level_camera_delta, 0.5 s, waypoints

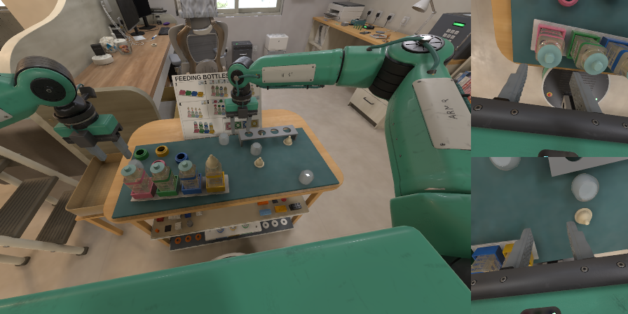R 20 404 484, 0 100 -6, 99 0 13, 48. L -346 342 295, 0 100 0, 99 0 11, 60. Base. Camera 1279, 0 76 64, 100 0 0

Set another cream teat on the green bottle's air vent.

R598575663488496498500 L501500500500500500500 B500500500
